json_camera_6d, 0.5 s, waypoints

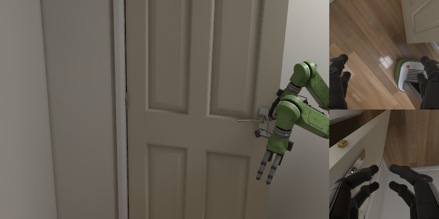R 505 38 1658, -38 81 45, -12 44 -89, 19, tips 18 -17 146, 18 18 147, -18 17 147, -18 -18 147. L 386 220 1336, -15 89 44, 49 -32 81, 126, tips 18 74 147, 18 -74 147, -18 -74 147, -18 74 147. Camera 1542, 1 -96 -27
{"right": {"position": [0.505, 0.038, 1.658], "rotation": [0.919, 0.388, 0.068, -0.118, 0.435, -0.893], "gripper": 0.019, "thumb": [0.018, -0.017, 0.146], "index": [0.018, 0.018, 0.147], "middle": [-0.018, 0.017, 0.147], "ring": [-0.018, -0.018, 0.147]}, "left": {"position": [0.386, 0.220, 1.336], "rotation": [-0.857, -0.338, 0.388, 0.492, -0.319, 0.810], "gripper": 0.126, "thumb": [0.018, 0.074, 0.147], "index": [0.018, -0.074, 0.147], "middle": [-0.018, -0.074, 0.147], "ring": [-0.018, 0.074, 0.147]}}

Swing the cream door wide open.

{"right": {"position": [0.598, 0.018, 1.715], "rotation": [0.886, 0.461, 0.047, -0.036, 0.169, -0.985], "gripper": 0.000, "thumb": [0.018, -0.007, 0.143], "index": [0.018, 0.004, 0.142], "middle": [-0.018, 0.003, 0.142], "ring": [-0.018, -0.004, 0.142]}, "left": {"position": [0.386, 0.220, 1.336], "rotation": [-0.857, -0.339, 0.388, 0.492, -0.317, 0.811], "gripper": 0.126, "thumb": [0.018, 0.074, 0.147], "index": [0.018, -0.074, 0.147], "middle": [-0.018, -0.074, 0.147], "ring": [-0.018, 0.074, 0.147]}}
